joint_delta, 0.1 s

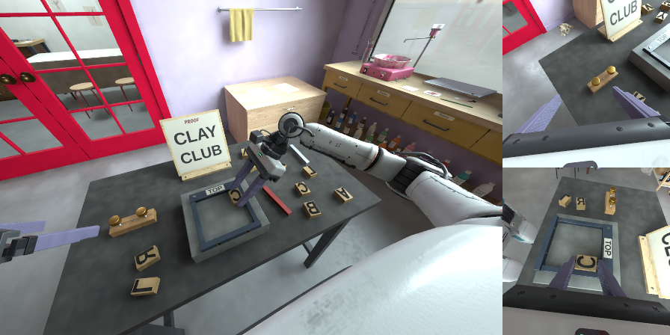R joints 48 50 -48 104 -85 77 -48, 448 -129 73, 1 61 -79, 100 -1 0, 54. L joints 25 62 -15 121 -111 78 7, 490 284 122, 50 -29 -82, -50 -86 0, 128. Torso joints 363. Base. Camera 144 -35 496, 65 -30 -70, -42 -91 0

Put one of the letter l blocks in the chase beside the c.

R503501501503501502504501 B500500500
